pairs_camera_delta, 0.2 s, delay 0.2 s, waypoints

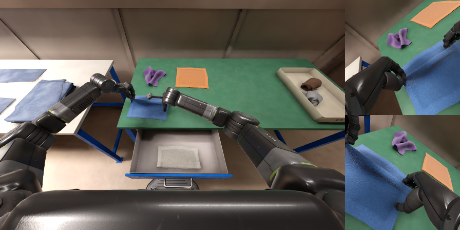R -50 -58 741, -14 57 81, -2 -82 57, 52, tips 15 13 124, 21 80 125, 4 80 125, -12 81 122, -27 83 110. L -250 -106 719, 13 59 79, -19 80 -57, 0, tips 16 -45 122, 18 -58 125, 4 -57 124, -12 -52 122, -28 -54 109. Base. Head 0 54. Camera 1414, 0 -57 -82

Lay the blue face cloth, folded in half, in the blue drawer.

R: position x=-1 y=+3 z=+3 rotation rx=+0.0 ry=+0.1 rz=-0.3 grip=-2 thumb thumb_x=+0 thumb_y=+3 thumb_z=+0 index index_x=+0 index_y=-2 index_z=+0 middle middle_x=-1 middle_y=+0 middle_z=+1 ring ring_x=+0 ring_y=-5 ring_z=+0 little little_x=+0 little_y=-4 little_z=+0 | L: position x=+0 y=+0 z=+0 rotation rx=+0.7 ry=+0.2 rz=-0.2 thumb thumb_x=+4 thumb_y=-24 thumb_z=-13 index index_x=+1 index_y=+19 index_z=-8 middle middle_x=+1 middle_y=+8 middle_z=-4 ring ring_x=+0 ring_y=-1 ring_z=+0 little little_x=+0 little_y=+0 little_z=+0 | base forward=-1 left=+0 turn_left=+0.0
